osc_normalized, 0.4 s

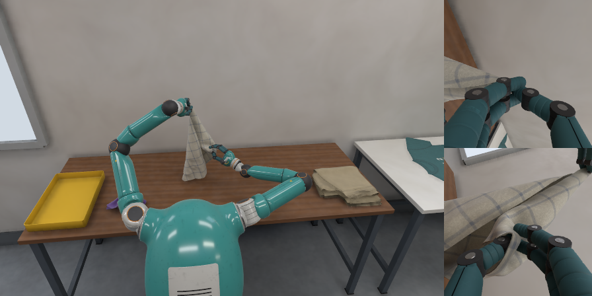R 562 -122 1043, 64 72 27, 2 -37 93, 0, tips 0 -6 145, 12 2 147, -12 1 146. L 593 -7 1282, 87 -34 -36, 34 -13 93, 0, tips 0 1 143, 12 2 144, -12 0 145. Base. Camera -808 -34 1877, 85 -9 -52, -10 -99 0

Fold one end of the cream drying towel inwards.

[-0.027, -0.103, 0.295, 0.088, 0.351, 0.110, 1.00, 0.000, 0.000, 0.000, 0.000, 0.000, 0.000, 0.000, 0.000, 0.000, -0.059, 0.216, 0.027, -0.003, -0.004, -0.014, 1.00, 0.000, 0.000, 0.000, 0.000, 0.000, 0.000, 0.000, 0.000, 0.000, 0.000, 0.000, 0.000]
